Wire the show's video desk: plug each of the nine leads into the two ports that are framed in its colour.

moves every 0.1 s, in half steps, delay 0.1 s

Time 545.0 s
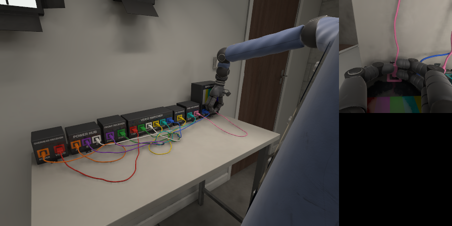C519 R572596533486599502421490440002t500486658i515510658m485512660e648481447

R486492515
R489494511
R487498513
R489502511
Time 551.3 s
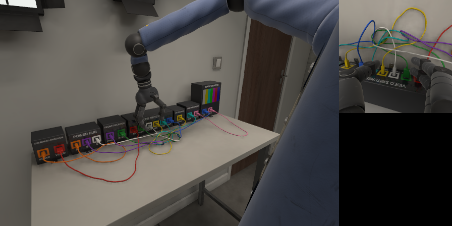C519 R479582458515598514419521445079t500449677i515550678m485550678e563448443

R500516497498500499500
R500532500497500498500
R498534506497500498500
R495524509498500499500
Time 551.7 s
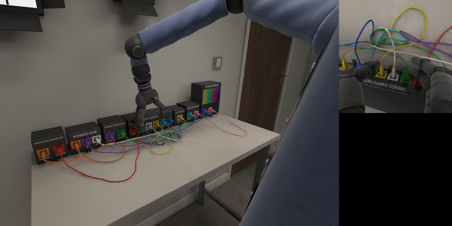C519 R479585458516598513420521444079t500449677i515550678m485550678e562451444

R494512508
R494500508500500500500
R495494506
R495494509
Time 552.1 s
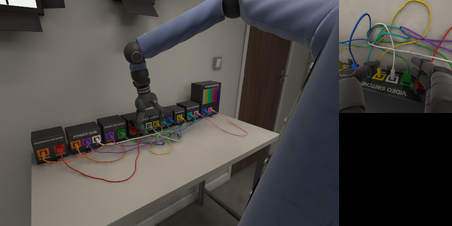C519 R478589460517598512420521444079t500449677i515550678m485551678e560454444

R495498509m500497500
R495500509m500495500
Rm500494500
R497496508m500493500
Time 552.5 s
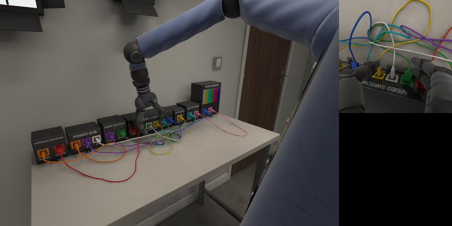C519 R477589460517598512421521442080t500449677i515550678m485554678e559454444

Rm500492500
hold
Rm500491499
Rm500490499
Rm500490499
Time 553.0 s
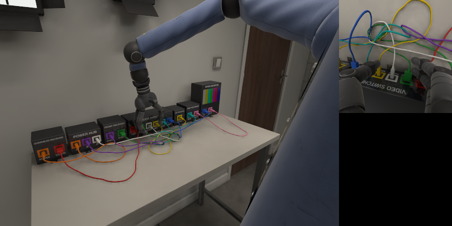C519 R477589461517598512421521442080t500449677i515550678m485553678e559454444

R500494510m500489500
R502492514
R502492517m500489500
R501494518
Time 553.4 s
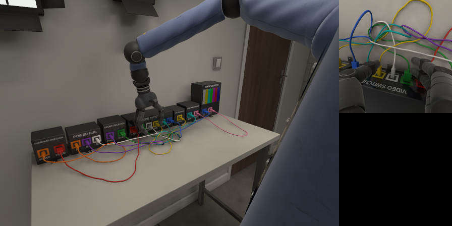C519 R478589461517598511422520441080t500449677i515550678m485552678e560454444

R500498520m500487499
R498500519m500485499
Rm500483499
R496498515m500482499
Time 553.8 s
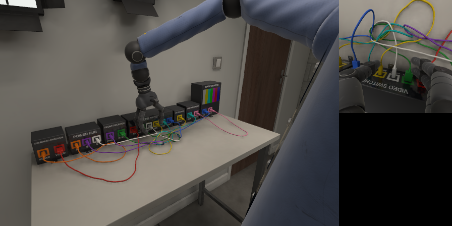C519 R478588462517598511423520440081t500449677i515550678m485555678e560454445

Rm500481499
Rm500480499
Rm500479499
hold
Rm500478498
R496496518m500477498
R497494520
R497496520m500476498
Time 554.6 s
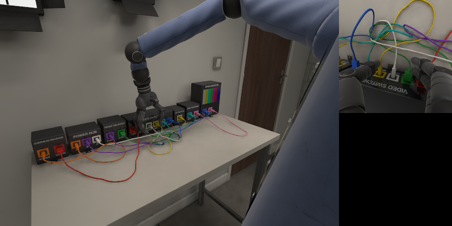C519 R478589462517598511423520439081t500449677i515550678m485554678e560454445

R496498518m500475498
R498498509m500474498e494500498
R500498497m500474498
R501498488m500475497
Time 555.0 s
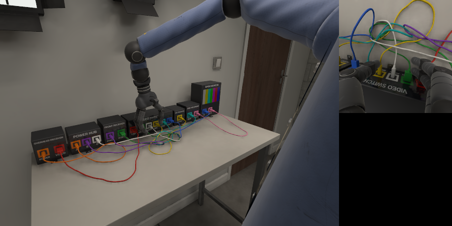C519 R478589461516598511423520439080t500449677i515550678m485552678e560454444

R506492482m500477497
R511472483
R512448484m500487498
R523424474m500493499e526456490
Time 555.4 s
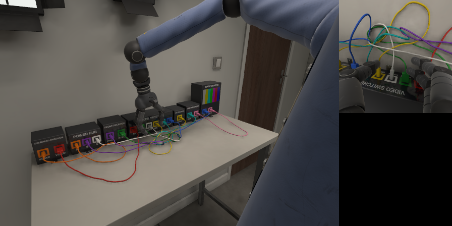C519 R478587459517598512421520442072t500449677i515550678m485537677e561453444

R538414458m500510501e543446488
R563414443500502503500m500517502e576446491
R587426428501500506500m500517502
R603444421500500510500
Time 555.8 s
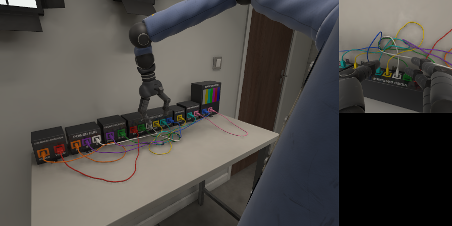C519 R486571451516598513420520444073t500449677i515550678m485539677e572441442

R611462417500500516500e654488504
R615476415500500520500e667502501
R614482416500498520500e671514496
R602486425500498520500e657524491
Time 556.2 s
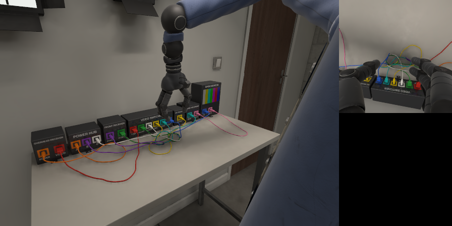C519 R508563435504599514418511444078t500449677i515550678m485549678e603437442

R583488436499498517500
R561490451499498512500
R540494468498500506500
R519496482499500502500
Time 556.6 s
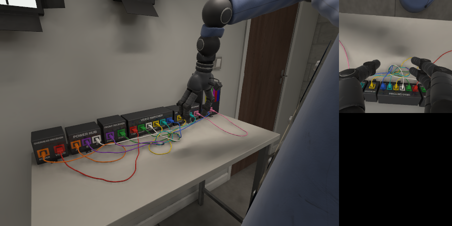C519 R526560422491598515418501443078t500449677i515550678m485549678e631441440

hold
hold
hold
R493502515500500497500
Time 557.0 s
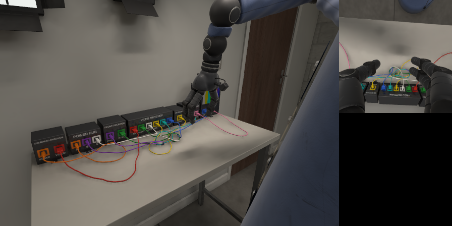C519 R529560421490598515418500443078t500449677i515550678m485549678e635442439

R485506539499502494500e485506506
R472514565500502490500e463504512
R463518586501502488500e446504516
R458522599501502486500e433508521
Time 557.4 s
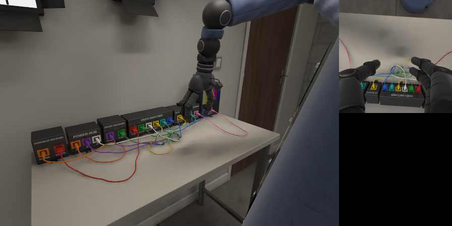C519 R526562428494599514418503443078t500449677i515550678m485549678e630442440

R456524608501502486500e424508519
R456526608502502484500e417510519
R458524609502502484500e412512518
R457526606504500485500e409516515
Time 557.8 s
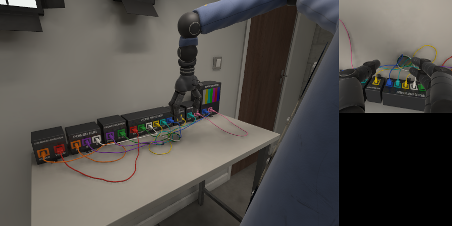C519 R517568451505599513418512444078t500449677i515550678m485549678e614443444

R458530599504500488500e413520513
R465538577503500492500e426526513
R472544555502500494500
R481538534
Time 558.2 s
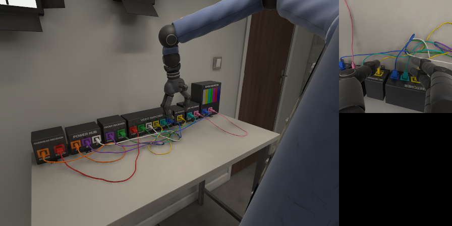C519 R509575472514598513419519445078t500449677i515550678m485549678e596447447

R486528517
R493514505
hold
hold
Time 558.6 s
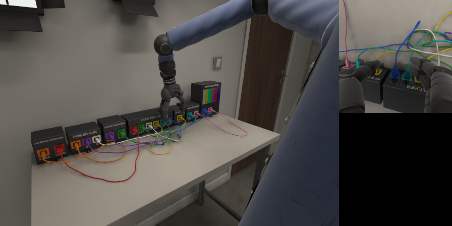C519 R506582477516598514419521445078t500449677i515550678m485549678e590451448

hold
R497514498500500500500
R494530501498500499500
R492534504497500498500
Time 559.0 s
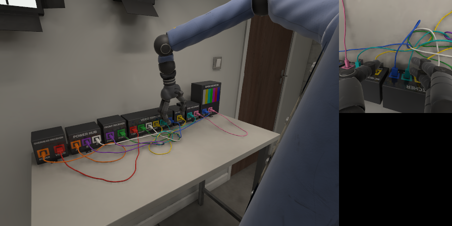C519 R506583477515598514419521445078t500449677i515550678m485549678e590452449

R491524508
R493510509
R497498510500500500500
R497496513
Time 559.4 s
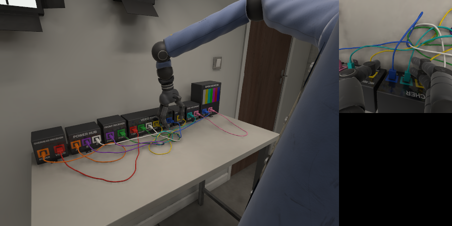C519 R505589479517598512420521444078t500449677i515550678m485550678e586455450

R498496516
R496496518e490500500
R500496513m500495499
R501496508m500492499
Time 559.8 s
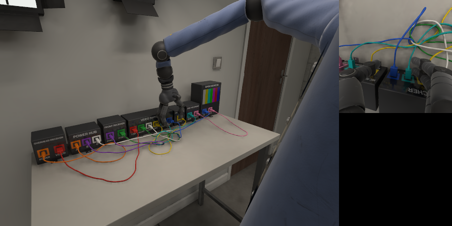C519 R504588482517598512420520443081t500449677i515550678m485555678e585455450

R502500504m500490499
Rm500488500
R500496500m500487500
Rm500485500
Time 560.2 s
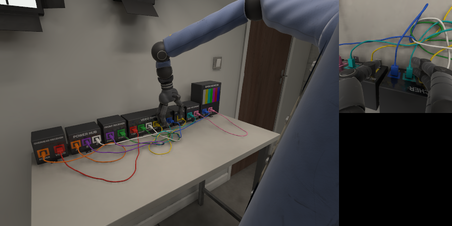C519 R504589483516598512420520443082t500449677i515550678m485557678e585455450

Rm500484500
Rm500484499
Rm500483499
Rm500482499
R497496495m500481499
R493496487m500480499
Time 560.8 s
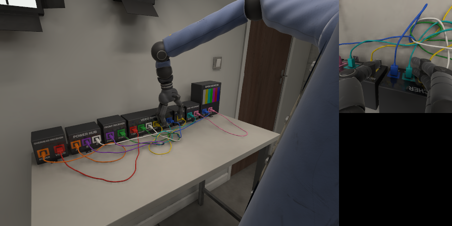C519 R503588482516598512420520443081t500449677i515550678m485555678e585455450

R500498477m500481499
R512496471m500484498
R520496480
R519496495m500490498
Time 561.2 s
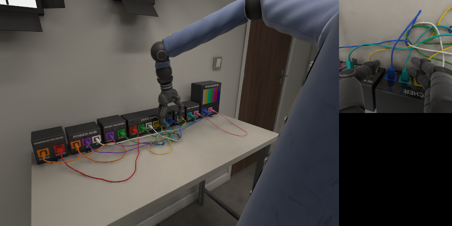C519 R504588478517598512420521444075t500449677i515550678m485543678e585455450

R513498505m500495499
R510498510m500495500
R506498512m500495500
R502498514m500494500
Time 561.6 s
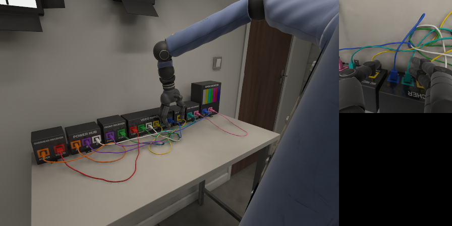C519 R506588479516598512420520444077t500449677i515550678m485547678e588455450

R498500516m500493500
R494500518m500492500
R492498519
R491498521m500491500
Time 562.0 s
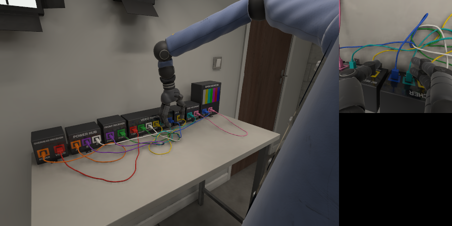C519 R506588480516598511421520441079t500449677i515550678m485550678e588456450

R491500521
R492504519m500488500
Rm500487500
R492502517
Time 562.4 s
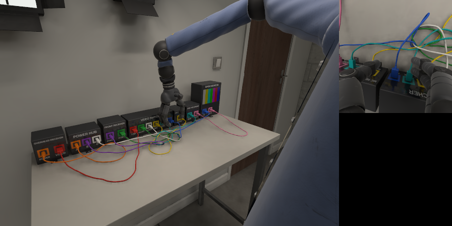C519 R506588481516598511423519439080t500449677i515550678m485552678e587456450

Rm500486500
hold
R492500517m500486500
hold
R493500515m500485501
R494500508e488500499
R496500499e490496497
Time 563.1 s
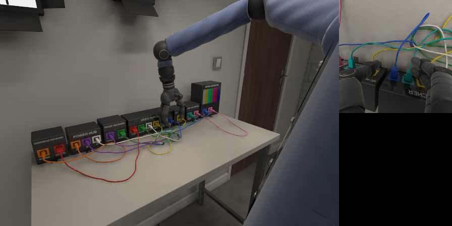C519 R506588481516598510423519439079t500449677i515550678m485551678e587456450

R497500488m500486500
R500496480
R503476480
R506452479m500494499
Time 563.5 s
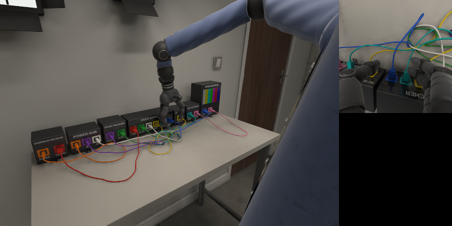C519 R505588478516598512421520442075t500449677i515550678m485542679e587455450

R498430470m500501500
R483426456t500504499i500496499m500502494
R448436439t500510491i500488487m500496482e458466482
R418458423t500512486i500488486e425474482
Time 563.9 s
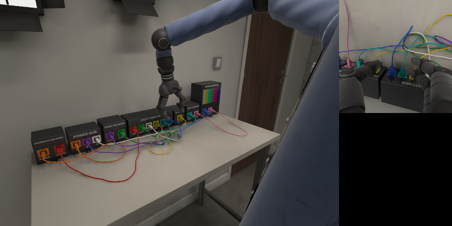C519 R503575472516598513420520444069t500451676i515547677m485538674e589448447

R395480417499500502500t500512485i500489486m500493490e408490484
R389494421498498503500t500509490i500490492m500491497e409504487
R390502424496498505500t500506495i500490496m500488499e409514487
R388506425496498505500i500491499m500494500e407518486
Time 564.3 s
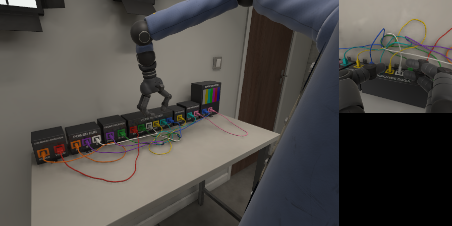C519 R482571455515598512420519443040t500467659i515531661m485528660e572444443

R387508427495498506500t500503500i500495500m500495500e407520483
R387508427497498508500t500506500i500495500m500497500
R387510427497498508500t500507500i500495500
R389510428498496506500e407526473
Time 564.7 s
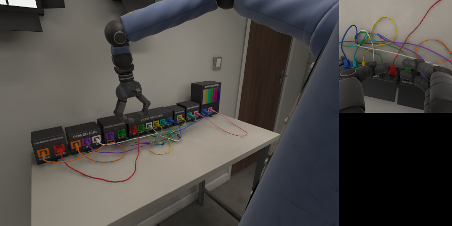C519 R458574440511599509420515442027t500472658i515523660m485521660e552447438

R387508427498496506500t500504500i500498500e405522466
R387508427497498508500t500503500e407524463
R386508428497498508500t500500499i500498499m500498499e410528460
R387510430497498508500t500504498i500495498m500495498e409532457
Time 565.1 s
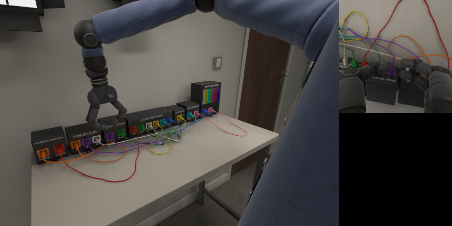C519 R434576425508599507420510440020t500477658i515520660m485520660e532451431

R391516435498498506500t500501500i500501500m500500501e411538455
R398526448498498506500t500501501i500502501m500502501e418540456
R420544475
R445554502499498504500m500501500
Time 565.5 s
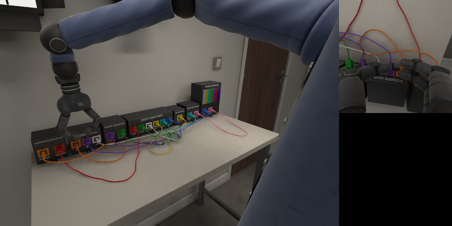C519 R411581413504600505421507439019t500478658i515519660m485519660e513458421

R469550517
R485536519
R495518509
hold
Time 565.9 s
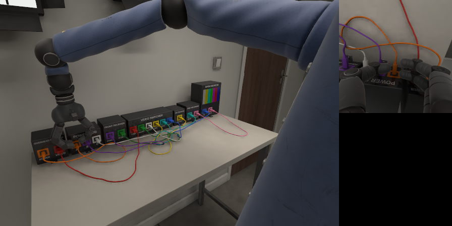C519 R405591415503600504421505438019t500478658i515520660m485520660e506466418

R501498498
R501498498
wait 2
R501498498
hold
